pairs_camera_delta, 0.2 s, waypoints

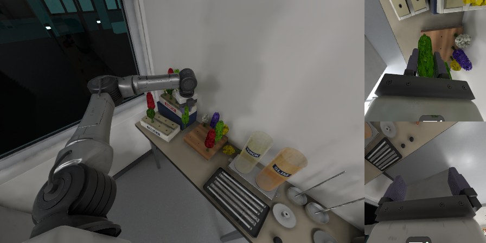R 439 285 134, 0 71 71, 41 65 -64, 94. L 17 -65 692, -3 65 76, 89 -33 32, 30. Base. Head 66 45. Camera 698, 0 -71 -71

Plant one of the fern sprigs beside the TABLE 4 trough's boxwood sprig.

R: position x=+0 y=+1 z=+1 rotation rx=+0.0 ry=+0.0 rz=+0.0 | L: position x=-40 y=-28 z=+17 rotation rx=+0.0 ry=-2.0 rz=-1.6 grip=-7 | base forward=+0 left=+1 turn_left=+0.0
